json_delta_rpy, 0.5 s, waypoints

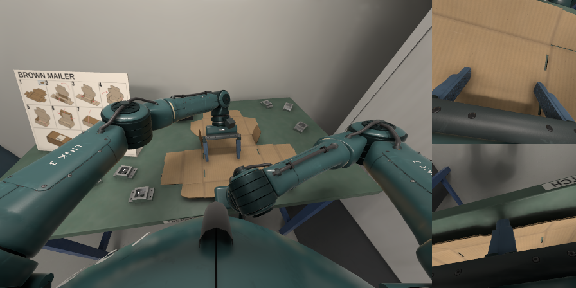R 289 -49 30, 35 4 -94, -11 99 1, 0. L 459 -25 18, -54 -7 -84, -12 99 0, 110. Base. Head 0 46. Camera 106 0 446, 70 0 -71, 0 -100 0

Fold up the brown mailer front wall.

{"right": {"position": {"x": 14.6, "y": 0.3, "z": 9.6}, "rotation": {"roll": 0.1, "pitch": -1.2, "yaw": -0.4}}, "left": {"position": {"x": -3.2, "y": -0.8, "z": -16.0}, "rotation": {"roll": -0.4, "pitch": -0.2, "yaw": -0.2}}}
